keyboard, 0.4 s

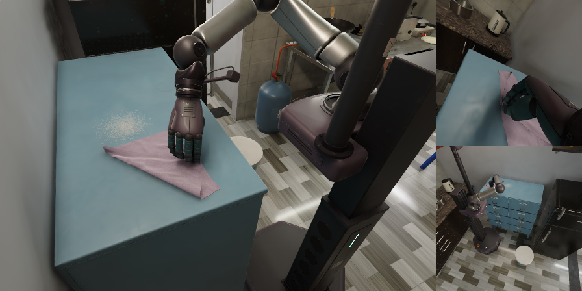R -49 437 462, -3 100 -6, 2 -6 -100, 1, tips 15 38 125, 21 56 125, 4 52 126, -13 49 122, -28 55 109. Camera 1575, 1 66 75, 100 -2 0

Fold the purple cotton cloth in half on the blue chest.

> a1 r10 s3 e3 x1 thumb 0 6 0 index 0 -5 0 middle 0 -3 -1 little 0 -4 0
